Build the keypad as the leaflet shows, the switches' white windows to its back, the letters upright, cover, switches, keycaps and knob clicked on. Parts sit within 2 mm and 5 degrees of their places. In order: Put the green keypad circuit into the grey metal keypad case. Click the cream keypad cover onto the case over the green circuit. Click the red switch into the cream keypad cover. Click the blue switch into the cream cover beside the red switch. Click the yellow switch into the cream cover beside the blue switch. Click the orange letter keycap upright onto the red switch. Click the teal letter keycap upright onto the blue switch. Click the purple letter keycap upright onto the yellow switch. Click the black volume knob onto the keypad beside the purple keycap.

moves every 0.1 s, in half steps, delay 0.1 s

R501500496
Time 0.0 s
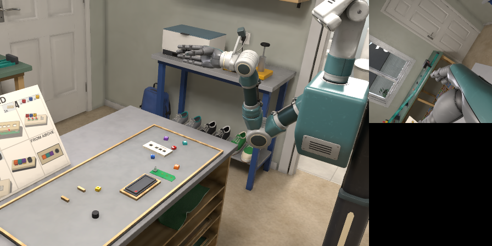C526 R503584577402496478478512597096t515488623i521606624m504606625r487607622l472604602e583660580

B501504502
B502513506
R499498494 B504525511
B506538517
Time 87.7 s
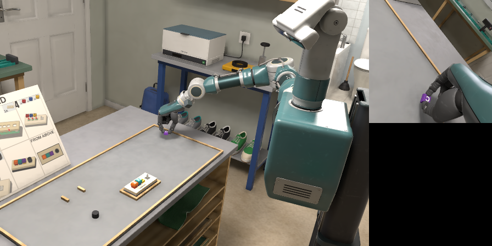C526 R491672597498600501401498513003t515533624i516559625m507544567r490540559l479541554e593598579

R488476436500444500500t502511497m500500497r500501498l500501498
R484488414498426499500
R482494400498412499500
R480498391499404502500t501512497m500501498r499501499l500501499e434498503
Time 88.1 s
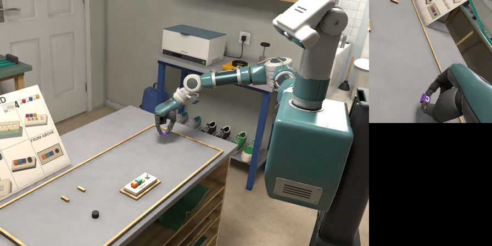C526 R488668580499600500408499461003t515533624i516558625m507544564r490541557l478542552e588598579

R480498389497400501500e421496498
R479496390498400499500e408502492
R482500390498402499500e400508486
R482500390498402499500e391508478
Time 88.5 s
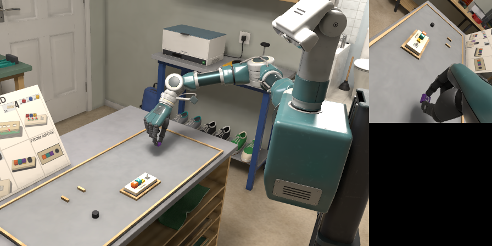C526 R484668560499600499450499413004t515533624i516558625m507545563r490542556l478542551e575598579

R482500390500400500500e388510468
R480498389500400500500e383510458
R482498390500402500500e383506448
R480500391500404500500e382502435
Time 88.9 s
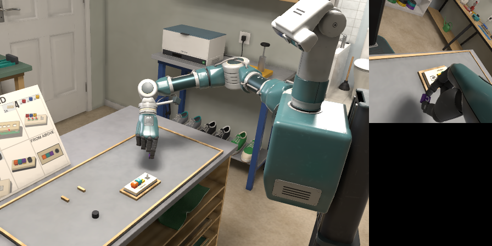C526 R480668536500600499521499402004t515533624i516558625m507545563r490542556l478542551e551599573

R483498398500410500500
R485500406500418500500
R490502430500438500500
R493502454500458500500
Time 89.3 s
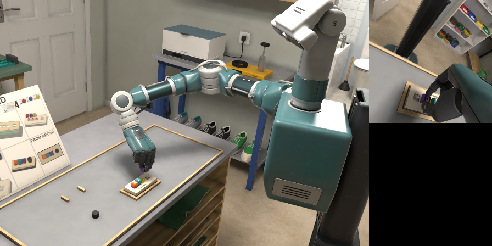C526 R476668516501600500576499435004t515533624i516558625m507545563r490542556l478542551e529600558

R499508477500478500500
R500512490e491500489
R502508497
hold
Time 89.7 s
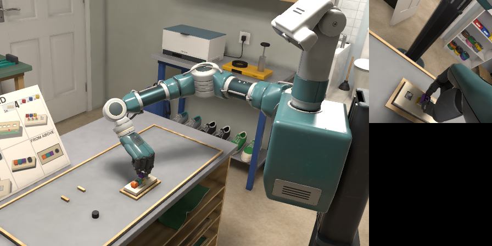C526 R475670511501600500584499446004t515533624i516558625m507545563r490542556l478542551e523601552

Rt502512496r500501499
hold
hold
hold
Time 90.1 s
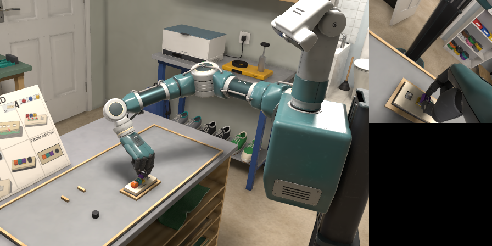C526 R475670511501600500584499446004t515533624i516558625m507545563r490543556l478542551e523601553

R501500498
hold
R501500498
R501500498
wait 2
R501502498497502501500
R501504498496506499500
R503506499497504501500
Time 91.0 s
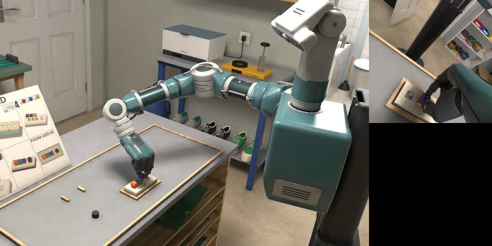C526 R475671512501600498583498445004t515533624i516558625m507545563r490543556l478542551e523602553

R501506498
R502508497
R502508497
R501506498
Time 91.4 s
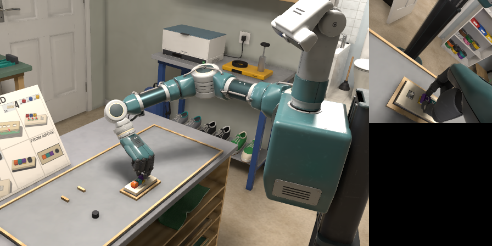C526 R475672512501600498583498444004t515533624i516558625m507545563r490543556l478542551e524603553

R501504498
hold
hold
R501500498
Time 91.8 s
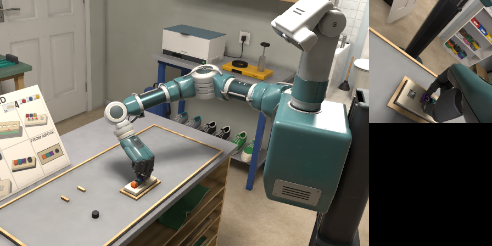C526 R475673512501600498583498444004t515533624i516559625m507545563r490543556l478542551e524603553

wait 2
Rt503512497
R501502498500502500500
R501504498
R501508498
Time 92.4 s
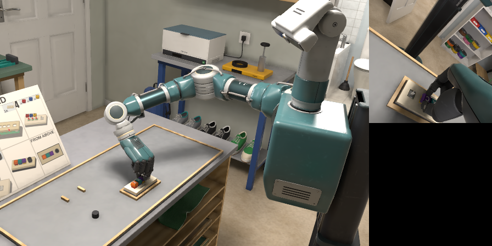C526 R475673512501600497582498443004t516533624i516559625m507545563r490543556l478542551e524603553

R501510498
R501512498
R501512498
hold
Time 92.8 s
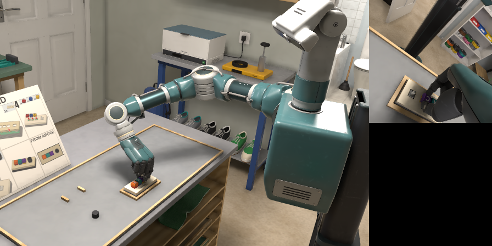C526 R475674512501600497582498443004t516533624i516559625m507545563r490543556l478542551e524604553

hold
R501506498t501506498i501494498
R501502498t500499500i500499500
R503500499i500501500
R503496499t500498500i500501500
R504488498502500508500t500498500i500502500
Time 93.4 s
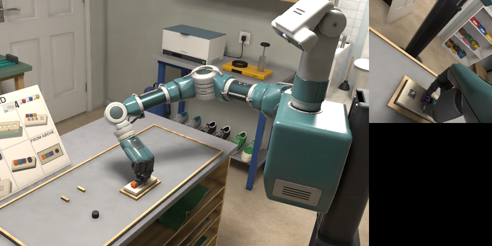C526 R475674512501600497582498443006t516531624i516561626m507545563r490543556l478542551e524604553

R503478495503500517500t501497500i500502500
R501466491503508524500t500492500i499509500m500499504r500499504l501498502
R496464481501518530500t499488500i499513500l500499502
R480472462496538534500t499488500i499513500m500499508r500498507l500499504
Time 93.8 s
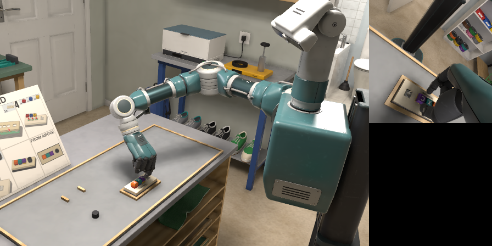C526 R474668510484599500578512438018t516524624i515569626m507544566r490542558l478541553e530599559

R465486442488558535500m500499507r500499504l500499503
R450494424476576524500m499500506l501497504e520502516
R441498413466588513500t500499500r500500502l501498503
R433500407463596497500m500500502r500500502l501500504
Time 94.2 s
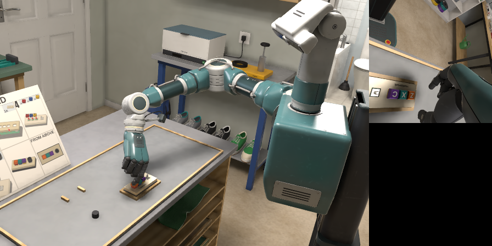C526 R464666496466594499533511406029t515516624i515577626m506543573r490540563l479539557e534600563

R431502406464596482500m500500501r500500502l501500502
R432506409472592471500r500500502e444480451
R437508415481586467500l500500501
R449508433492568470500
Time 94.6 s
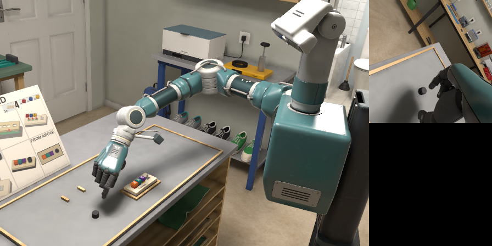C526 R452666479480598497474492404029t515516624i515577626m506543574r490540565l479539559e527599556

R466512454497548473500
R482512477501526481500
R494514491501510488500
R499510497501502496500
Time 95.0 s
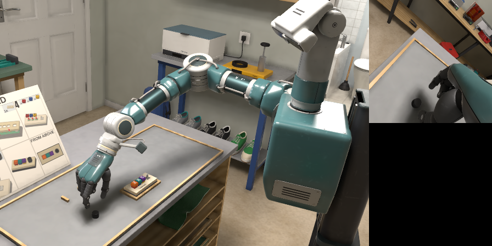C526 R446669471498600499446498416029t515516624i515577626m506543574r490540566l479539560e516593544

hold
hold
hold
R501508496t500505500i500494500
R501518496501500498500
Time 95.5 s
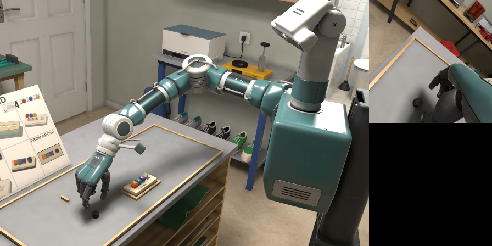C526 R446670471498600499446498416029t515516624i515577626m506543574r490540566l479539560e516593543

R499528497t500505500i500494500e492516490
R499530497t500504500i500493500
R502530497t500504500i500493500
R501526498t500504500i500493500
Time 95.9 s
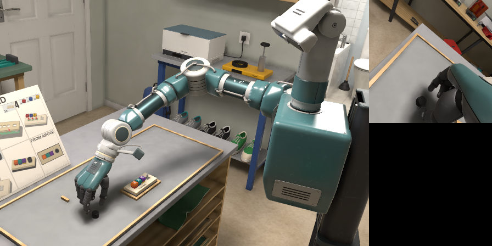C526 R445675471499600499446499416020t515522624i515570626m506543574r490540566l479539560e514596542

R501518498t500504500i500493500
R501510498t500505500i501493500
R502506497t500505500i501493500
Rt500505500i501493500
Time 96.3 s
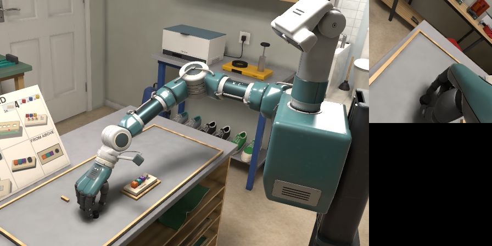C526 R445680471499600499446499416010t515527625i516560626m506543574r490540566l479539560e514599542

Rt500502499i500496498
Rt500507498i501492497m500500499r500500499l500500498
Rt501510497i502490496m500500497r500500497l501500497
Ri501492497
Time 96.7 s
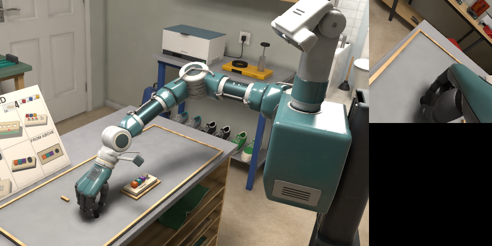C526 R445680471499600499446499416008t515527624i516558626m506543574r490540566l479539560e514599541

Ri501491497m500500497r500500497l501501497
Rm500500497r500500497
Rm500500497l500500498
Rm500500497r500500497l500500498
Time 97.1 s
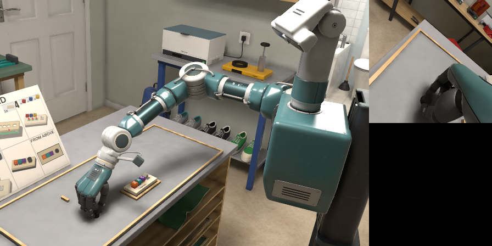C526 R445680471499600499446499416008t515528624i516558626m506544570r490540561l479540555e514599541

R501498498
R501490498m500500497r500501497l500501498
R501480498
R502464497m500500497r500501498l500501498
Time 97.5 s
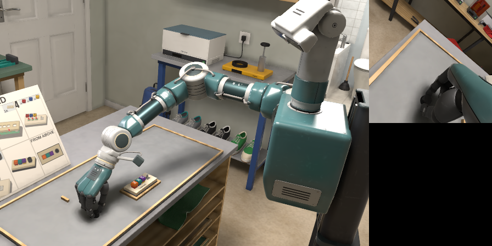C526 R445679471499600499446498416008t515528624i516558626m506544566r490541558l479540553e514598542

R504452501500504500500e504464505
R513450516500516500500m500501498r500501499l500501499
R524458529500530500500
R528474537502538501500
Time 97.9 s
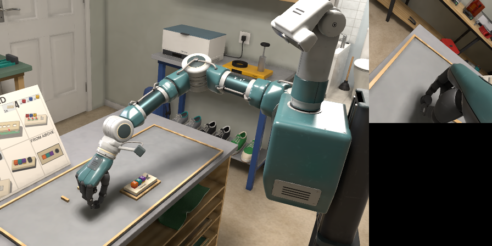C526 R446671472499600499442498419008t515528624i516558626m506544564r490542557l478541552e516590544

R528490537503538499500m500500499r499501499
R531498536501538498500e517438497
R531498536499538497500e526480523
R538500546499548497500e543536564
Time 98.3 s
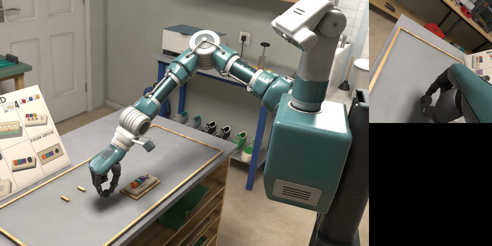C526 R452667480498600500422499437008t515528624i516558626m506545563r490543556l478542551e520573544

R550502564500564500500e562578589
R555498582501578503500
R561496591502588501500
R567498593503594499500
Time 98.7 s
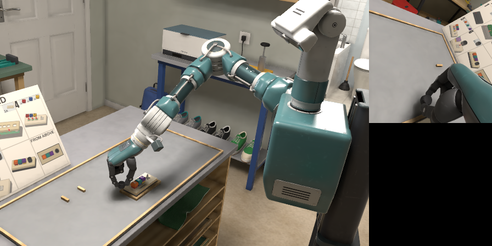C526 R464667497498600499401498486008t515528624i516558626m506545563r489543556l478542551e536585563

R566500587503588499500e541516529
R557502576502576501500e529506518
R540506555503556499500e518508513
R526510533502534497500e508512506
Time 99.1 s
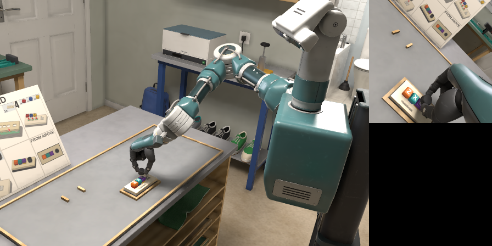C526 R476667515496600501411497545008t515528624i516558626m506545563r489543556l478542551e543588568

R512516514502516497500e501510503
R504516501e496508499
R502512497e497504501
hold
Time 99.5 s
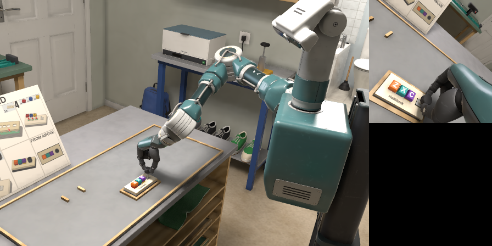C526 R478670518498600502416497554008t515528624i516558626m506545563r489543556l478542551e543590568

hold
hold
R499502497496500495500
R498504499492500490500
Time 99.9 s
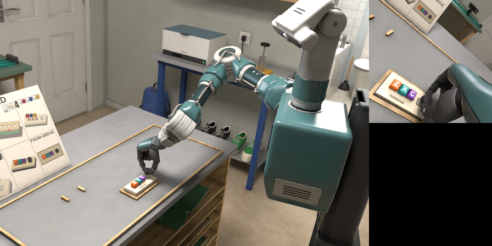C526 R479670518498600501416498554008t515528624i516558626m506545563r489543556l478542551e543590568

R498506499
R500506500
R502508497
R502508497
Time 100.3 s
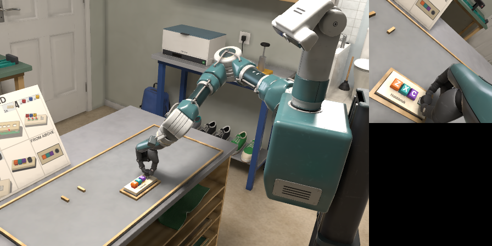C526 R478672518503600498416503554008t515528624i516558626m506545563r489543556l478542551e543590568

R501510498
R501508498
hold
R499500497
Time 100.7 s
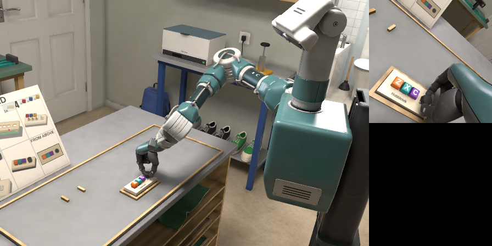C526 R478674518503600498416503554008t515528624i516558626m506545563r489543556l478542551e543592568

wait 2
R501500498t501507499i501493498
Rt500502500i500498500
Rt500499500i500501500
R502498497t500499500i500501500
R505492496504500505500t500498500i500502500
R506486495506500509500t500498500i499502500
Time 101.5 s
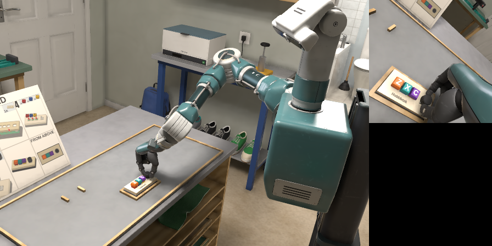C526 R478674518503600498416503554011t515527624i516559626m506545563r489543556l478542551e543592568

R507480493504500508500t500495500i499507500m500500502r500499501l500499501
R508480491t500497500i499508500r501497503l500498504
R515484489t500499500m500499507r500498506l500499503e503490499
R523490484t500502500m500499504r500499505l501498503e501494498
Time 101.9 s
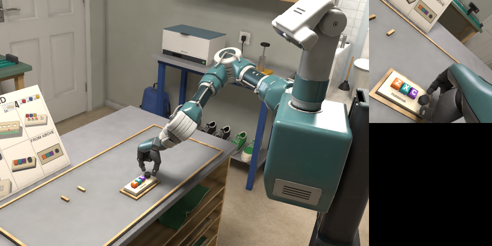C526 R480670517498600501416498554018t515523624i515567626m506545565r490540558l478540554e543590568

R523498484m500498505l501499504e502496501
R516502487i500500499m500499504r500500502l501499504
R510508490t500501500r500500502l500501503
R506510495m500500502r500500502l500500502
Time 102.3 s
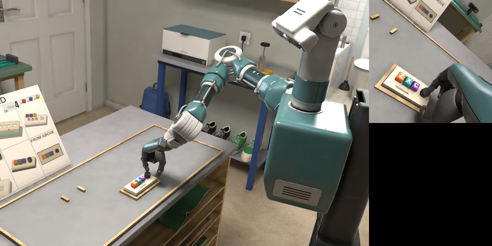C526 R484670515498600501416498554016t515525625i515569625m506542571r490540563l479539558e543590568

R504512498m500501502r500500502
R504514498r500500502
R502518497
R504520498i500500501m500501501
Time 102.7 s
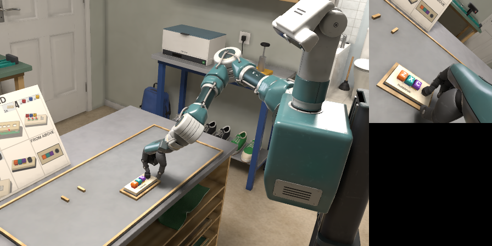C526 R484671514497600501416497554016t515525625i515569625m507543573r490540565l478539560e543591568

hold
hold
hold
R507508497t500497500i501505502
R507500497t500491500i501512501
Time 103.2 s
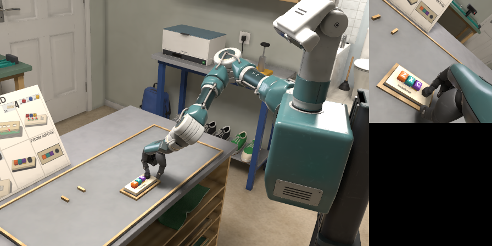C526 R483671514495600501416495554016t515525625i515567625m507544574r490540566l478539560e543592568

R504494498t500486500i501519501
R501488498t500483500i501526499
R501474498t500487500i500516499
R504462501502500501500i499504499
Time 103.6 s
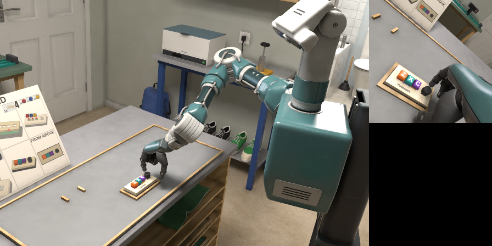C526 R484669514498600501416498554043t515509625i516591626m507544574r490540566l478539560e544590569

R510450507502500504500i499497500e525472510
R513444516503500507500e541470519
R519434528504500512500i500498500e560474522
R528428537506500516500e578480528
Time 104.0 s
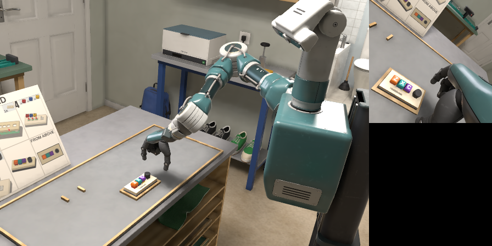C526 R485660517495600502416494554048t515504625i515591625m507544574r490540566l478539560e548586570

R528430537506500516500
R524438532505500513500
R517456521505500511500
R511472512503500507500
